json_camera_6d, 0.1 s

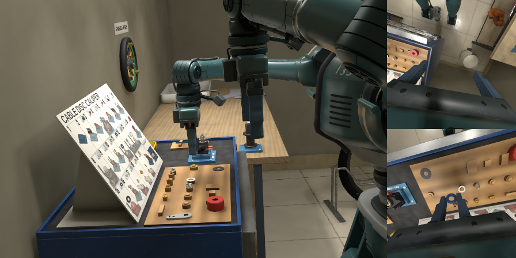R -1 53 1225, 8 96 25, -7 26 -96, 25. L 103 -12 795, 8 96 26, 1 26 -97, 110. Base. Camera 466, -8 -96 -26
{"right": {"position": [-0.001, 0.053, 1.225], "rotation": [0.995, -0.059, -0.085, -0.067, 0.259, -0.964], "gripper": 0.025}, "left": {"position": [0.103, -0.012, 0.795], "rotation": [0.997, -0.078, -0.012, 0.008, 0.260, -0.966], "gripper": 0.110}, "base": [0.000, 0.000, 0.000]}

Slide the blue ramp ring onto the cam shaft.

{"right": {"position": [0.007, 0.030, 1.285], "rotation": [0.994, -0.062, -0.086, -0.066, 0.263, -0.963], "gripper": 0.000}, "left": {"position": [0.103, -0.012, 0.795], "rotation": [0.997, -0.077, -0.012, 0.008, 0.259, -0.966], "gripper": 0.110}, "base": [0.000, 0.000, 0.000]}
